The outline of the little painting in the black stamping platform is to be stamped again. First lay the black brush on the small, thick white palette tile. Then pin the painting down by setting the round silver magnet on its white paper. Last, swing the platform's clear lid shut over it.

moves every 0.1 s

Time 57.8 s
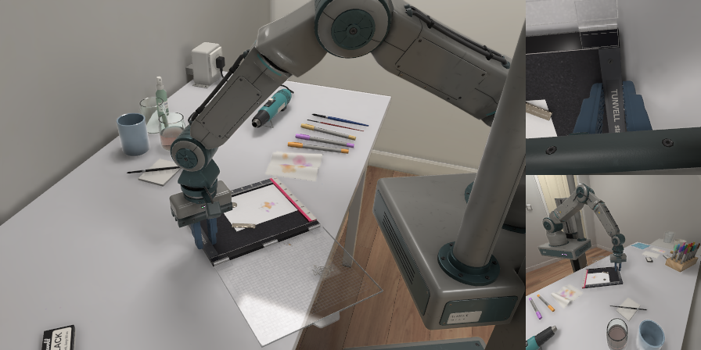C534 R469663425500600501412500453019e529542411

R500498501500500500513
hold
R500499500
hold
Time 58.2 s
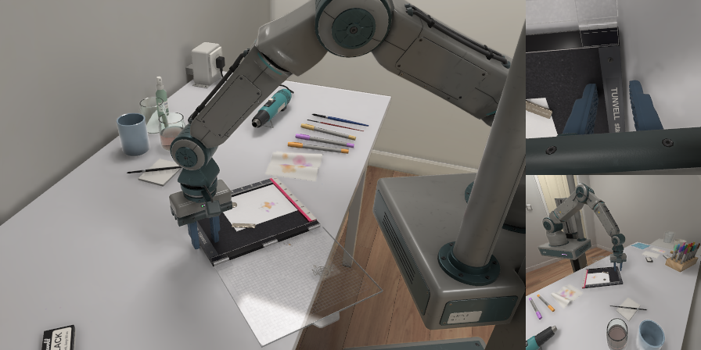C534 R468663426499600501412500453032e529542411

hold
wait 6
R501498499
R502495498500500500503
R508491494
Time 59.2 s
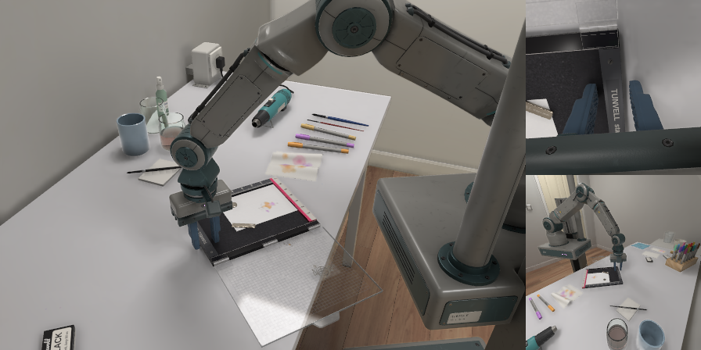C534 R469662425500600501412500453035e529542410

R514488488500500500505
R523486479
R530487473502500501504
R536491469504500502500
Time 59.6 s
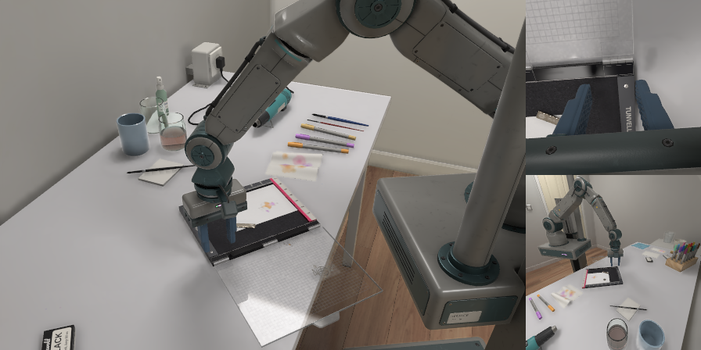C534 R478657417499600502412500453044e536533405

R539494467506500503503e525479461
R540497466508500504500
R537498468508500504500e526486460
R524499481e515491485
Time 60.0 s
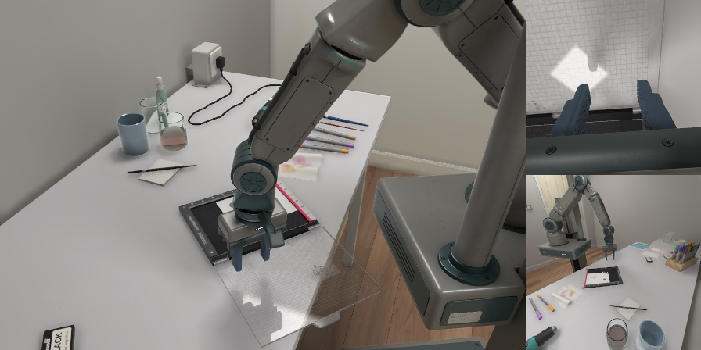C534 R495655403493599512412500453047e547525388

Re503495508
R500501501e496497518
Re495497520
Re495497520
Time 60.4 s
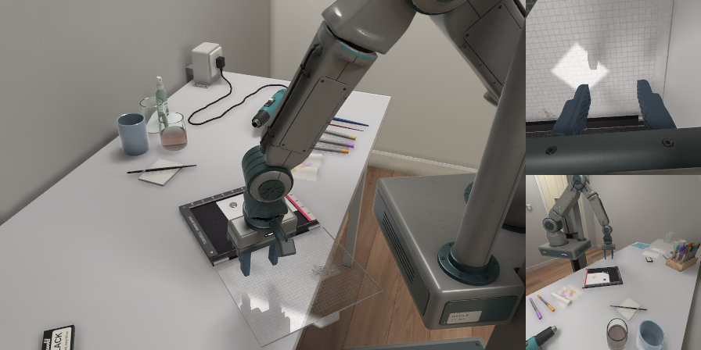C534 R497655401493599513412500453047e547523393

R501500500501500500503e497498518
R513500490503500502500e507496495
R528499477506500503500e518493470
R525498477506500503500e515494475
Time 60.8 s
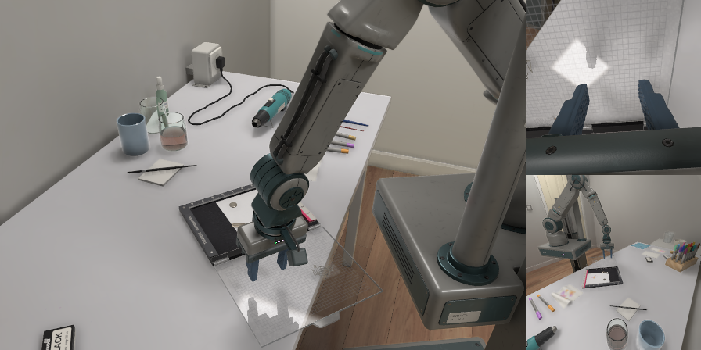C534 R502655397491598517412500453050e550521391

R511500490e504497498
Re496499514
Re494499518
Re494499519
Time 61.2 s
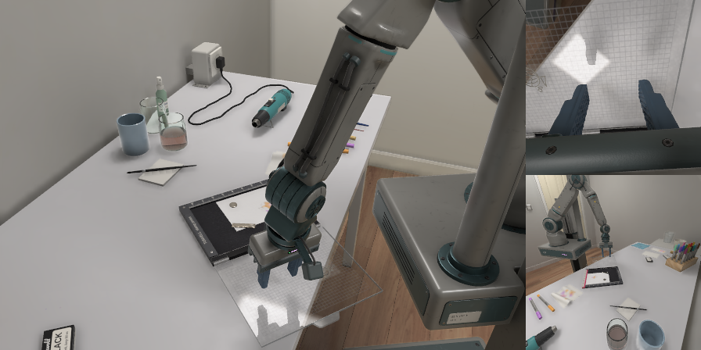C534 R505655394490598519412500453050e550520393

Re494500519
Re494501520
Re493501521
Re493502523
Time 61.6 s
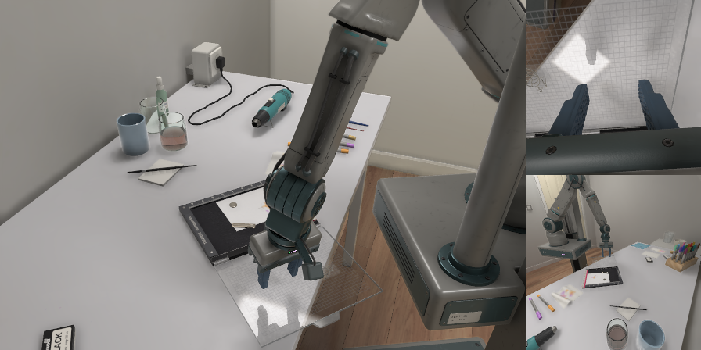C534 R505655394490598519412500453050e547520402

Re493503523
Re493505524
Re492506525
Re492507527
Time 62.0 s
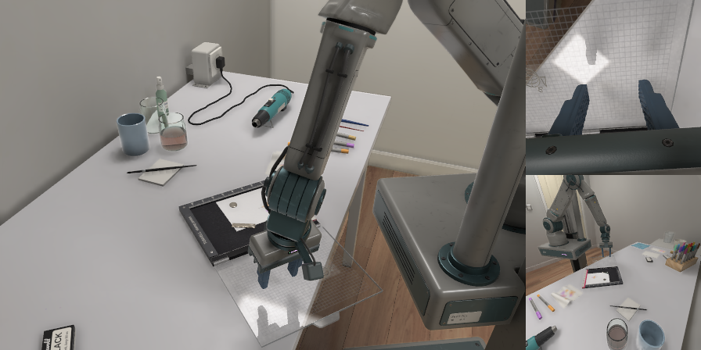C534 R505655394490598520412500453050e544522412

R500501500e492509527
Re492510528
Re492512529
Re492514531
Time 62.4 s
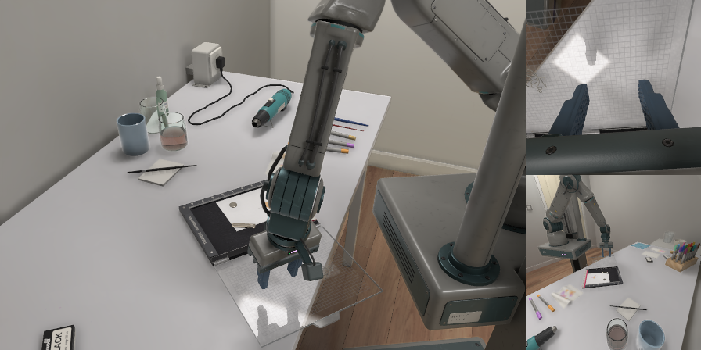C534 R505655394490598520412500453050e541527424

Re492517531
Re492519531
R501500499e492521532
Re492524532
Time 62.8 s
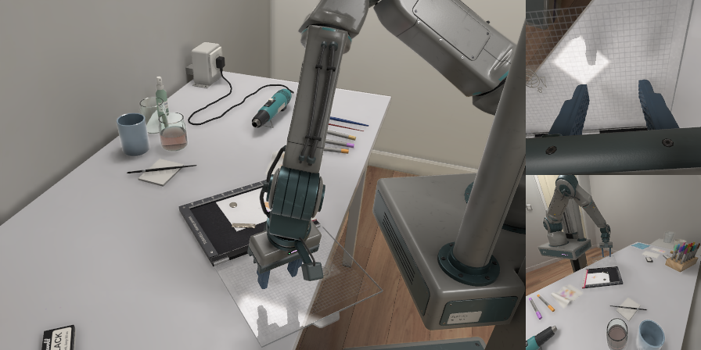C534 R505655394490598519412500453050e537535438

Re492527532
R500501500e493530531
Re494533530
Re495535529
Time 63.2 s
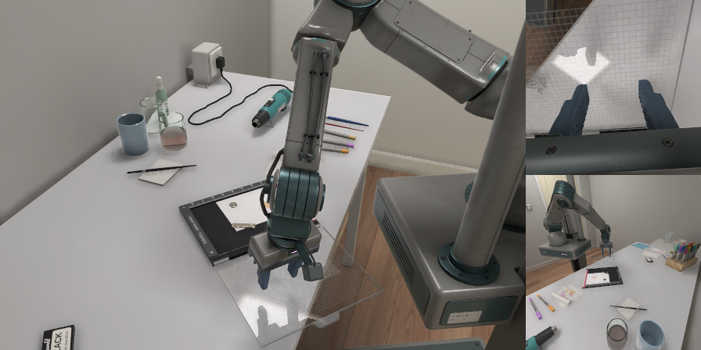C534 R505655394490598519412500453050e534547451

Re495539527
Re496542525
R501501499e497543522
Re498545519
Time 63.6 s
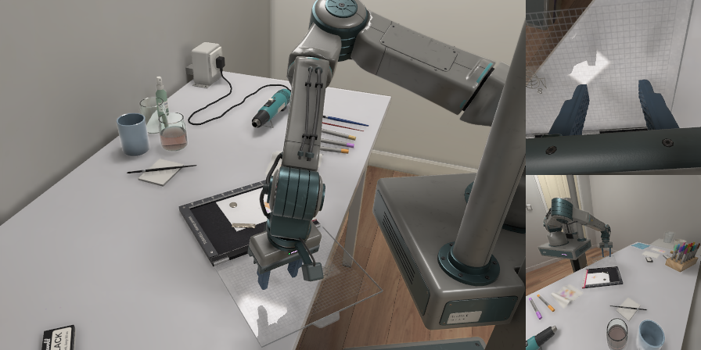C534 R505655394490598519412500453050e532565461

R503501497501500501500e497543512
R515502487504500503500e490524490
R529504474508500505500e481507468
R535506468511500506500e476500452
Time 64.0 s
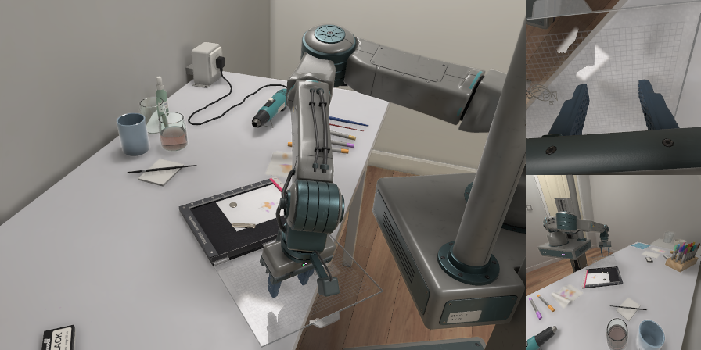C534 R512656389486596525411500453050e528576458

R535508469511500506500e476502444
R531510472509500505500e480507446
R527514476507500504500e485530458
R520518483505500502500e493564478
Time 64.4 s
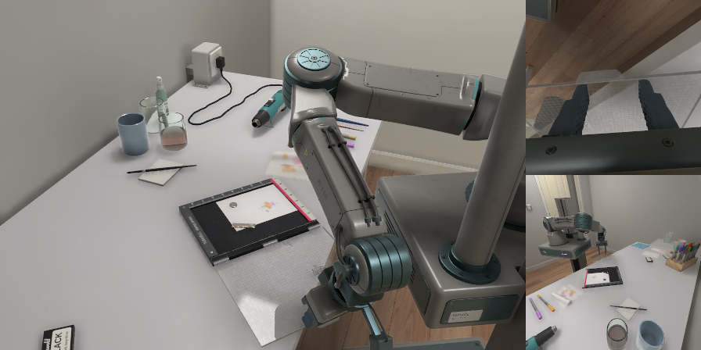C534 R525661376479590538412499453050e519582437

R514520490503500501500e500570492
R507519497e503546498
R502515500e502518501
R500511502e501504501
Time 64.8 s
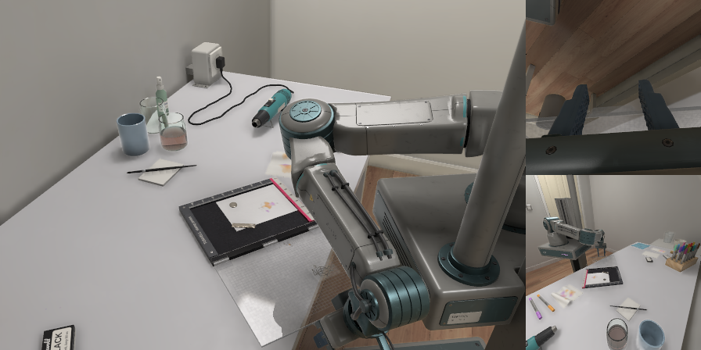C534 R529669374479589540411500454050e520602435

R499506502e500497500
hold
R500501500
hold
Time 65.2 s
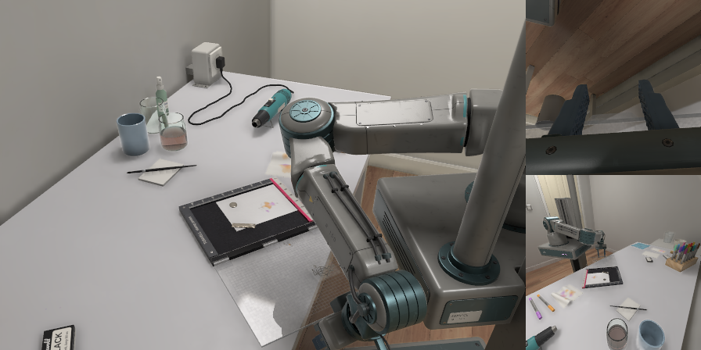C534 R528670374479589540411500453050e520602435

hold
R500499501
R499499503
R498499506e500492505
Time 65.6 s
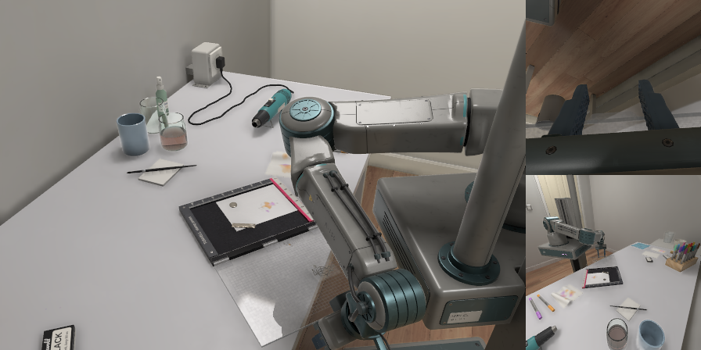C534 R528670375479589540411500453050e520601435

R497500508e500489506
R496499508e500487506
R496498509e500484507
R496495508e500481504
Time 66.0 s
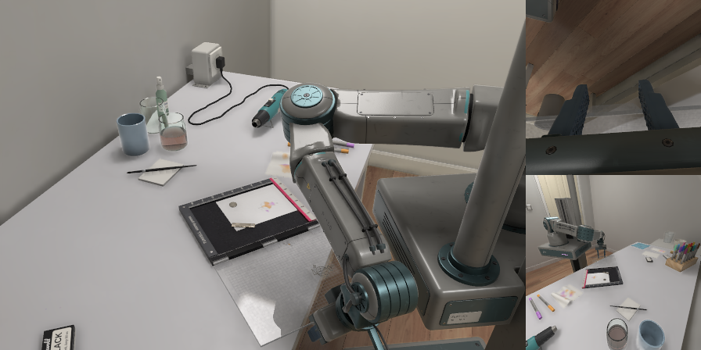C534 R527670379479589540412500453050e520596438

R497493506e500483504
R498490503e499482501
R499488502e500482500
R499486501e500481501
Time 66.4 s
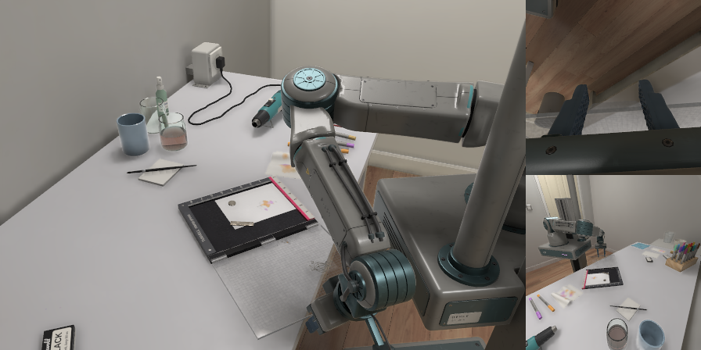C534 R526665380479589540411500453051e520588439

R499485502e501478499
R497484502e501472499
R494485501500501499500e502477500
R489485499500503500500e502485500
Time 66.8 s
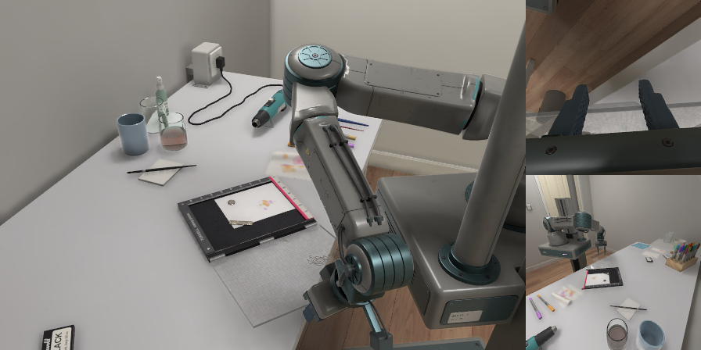C534 R524659381480589540411500455050e520578438

R484487497500505500500e501493501
R477487495500507500500e501487497
R471489494500509500500e501479490
R465490494500511500500
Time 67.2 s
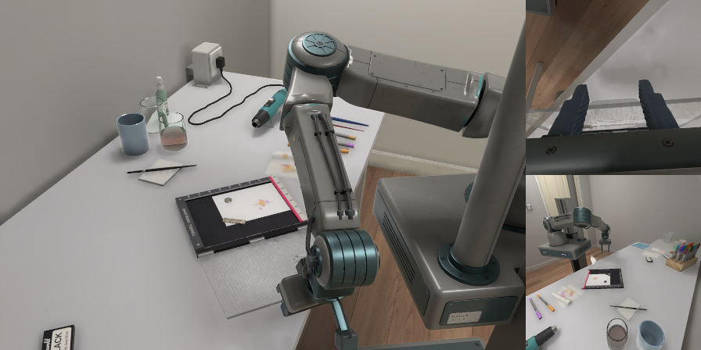C534 R513654378484589542406500465050e521572437

R461490494500512500500
R459492494499513500500
R457493495497514500500e498505494
R457494498496514500500e498508497
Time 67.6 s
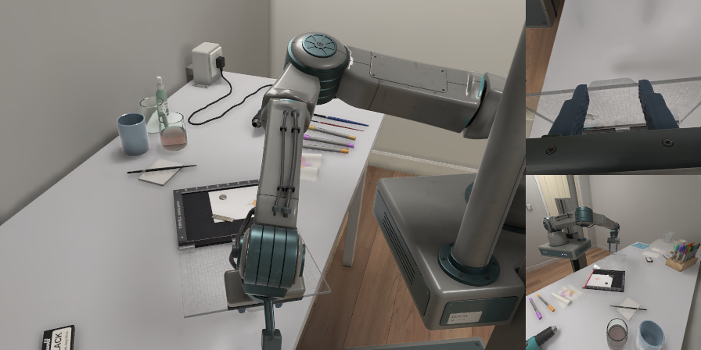C534 R495650376494591542401500485050e520571433

R457494500495513500500e498508497
R458494502495513500500e498507496
R458495504495514500500e498507494
R458495507495514501500e498507494
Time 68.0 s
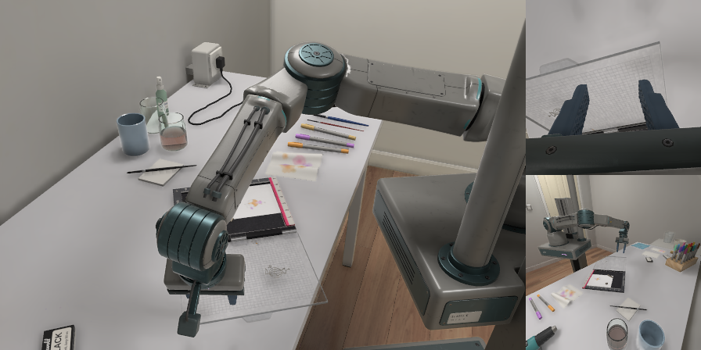C534 R476648377503594535400501506050e519575431

R459494509495513502500e498507494
R462494510495513502500e498506493
R465493511495512501500e498507492
R469493512495510501500
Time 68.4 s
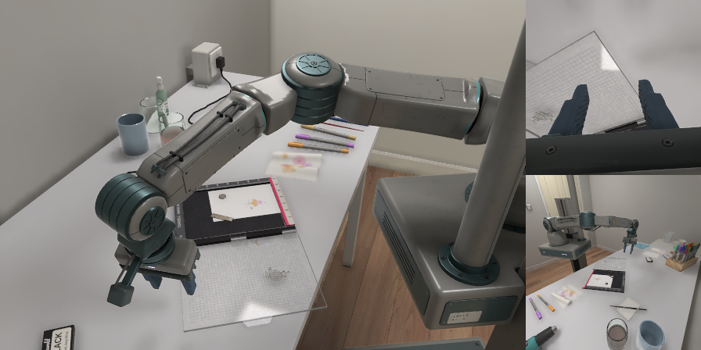C534 R460645382508596527403501524050e518578428

R474493513495509502500
R481491512496508502500
R486492510497506502500
R491494507498503502500
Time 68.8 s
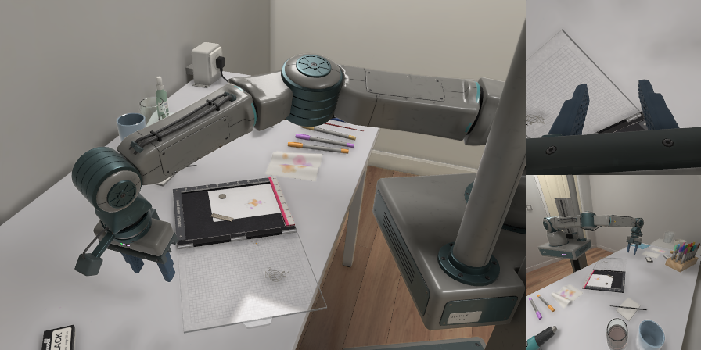C534 R452642386508598520406500534050e518578427

R495496504499502501500
R498498502
hold
hold
hold
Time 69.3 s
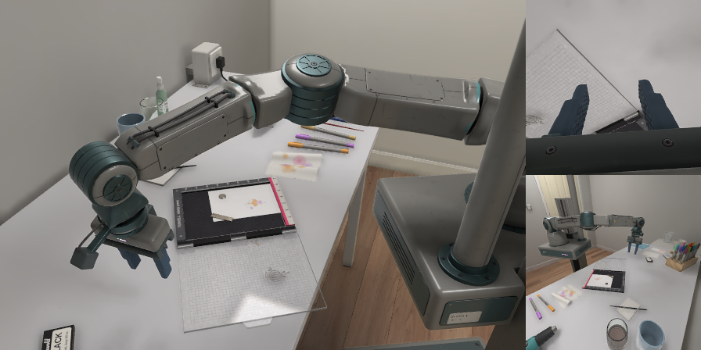C534 R451641387508598520406500535050e518578427

R500501505499498500500
R500503511498496500500
R501506522497494500500
R502509532496491500495e507504536
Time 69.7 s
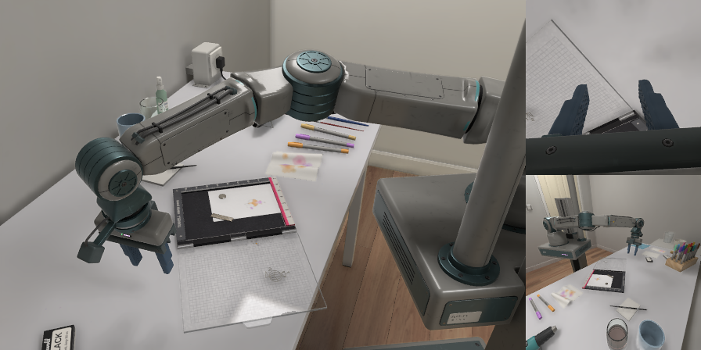C534 R451643392507598518405501530050e519578432

R502511542495487500500e510506544
R502513547494486501497e513506547
R502514549494485501500e516506546
R502514550494485500500e517510542
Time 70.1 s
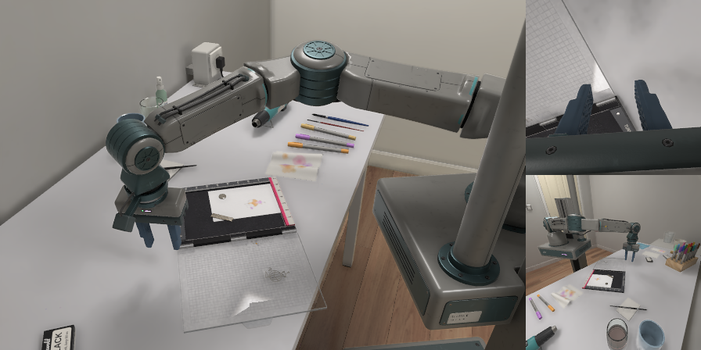C534 R452648411502599511401501510042e525580452

R502514549494485500500e517512538
R502515547494486500496
R502516542495487500500
R501517535496489500500
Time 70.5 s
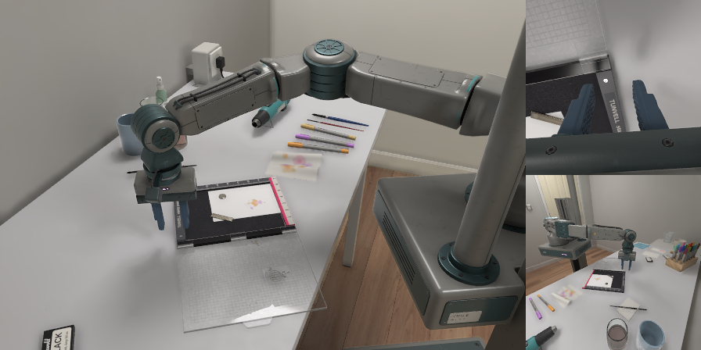C534 R453655431500600503401501489038e532585466

R501517525497492500500
R501515516498496500500e505512508
R501510507499498500500e502509504
R500505502e501505500
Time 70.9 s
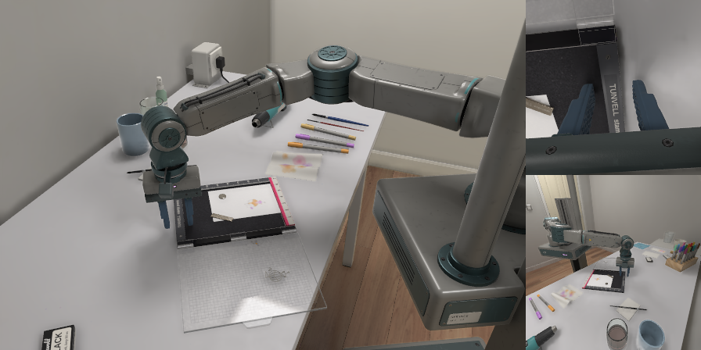C534 R453661439500600500402500481038e534589470

R500502501
hold
hold
hold
R501500500
